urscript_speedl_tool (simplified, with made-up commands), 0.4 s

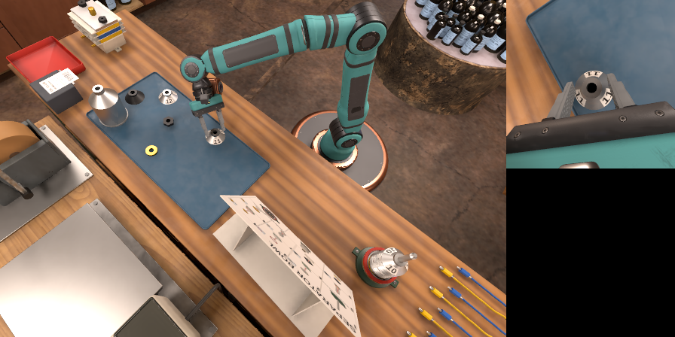R -75 828 588, 30 76 -57, -89 0 -46, 54. Base. Camera 874, 7 88 46, 100 -8 0

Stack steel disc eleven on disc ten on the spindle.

speedl(in_tool([0.000, -0.001, 0.002, 0.00, 0.01, 0.00]), a=5)
rq_move(224)
set_base([0.000, 0.000, 0.000])
